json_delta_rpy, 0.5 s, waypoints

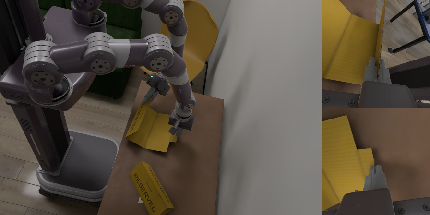R 506 -42 52, 6 -1 -100, 99 -12 6, 0. L 337 58 80, -40 -80 -45, -84 11 53, 5. Base. Camera 410 -709 1083, 0 60 -80, 98 17 13

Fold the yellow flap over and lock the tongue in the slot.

{"right": {"position": {"x": 3.9, "y": 0.7, "z": -34.0}, "rotation": {"roll": -1.3, "pitch": -9.9, "yaw": 0.1}, "grip": 0.16}, "left": {"position": {"x": 10.5, "y": -2.2, "z": 20.0}, "rotation": {"roll": 0.4, "pitch": -0.4, "yaw": -0.4}, "grip": 0.00}}
